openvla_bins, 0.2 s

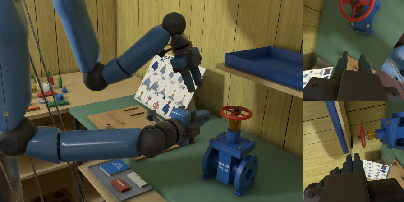R 151 43 1006, 69 -25 68, -2 93 36, 7. L 147 -54 1186, 35 83 44, -67 54 -50, 29. Base. Camera 1497, 2 -93 -37

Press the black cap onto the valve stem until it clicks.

128 128 128 128 128 128 23 124 128 130 129 127 130 80 128 128 128
